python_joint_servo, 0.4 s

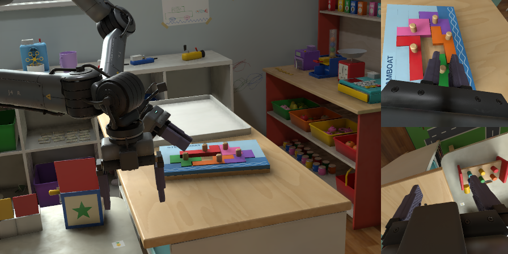R joints 29 -6 -6 63 6 -92 57, 591 -155 96, 1 5 -100, -83 -56 -3, 94. L joints 30 37 -88 93 46 -59 -120, 515 210 74, 78 20 -59, 25 -97 0, 21. Torso joints 536. Base. Camera 1104 -900 522, -43 85 -31, 90 44 -5
right.servo_j([0.502, -0.104, -0.105, 1.107, 0.112, -1.603, 1.001])
right.gripper.move(0.094)
left.servo_j([0.518, 0.651, -1.530, 1.619, 0.803, -1.022, -2.100])
left.gripper.move(0.021)
torso.move(0.536)
base.move(0.000, 0.000, 0.000)

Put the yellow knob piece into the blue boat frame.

right.servo_j([0.501, -0.104, -0.106, 1.107, 0.112, -1.603, 1.001])
left.servo_j([0.497, 0.853, -1.539, 1.821, 0.725, -0.931, -2.102])
left.gripper.move(0.036)
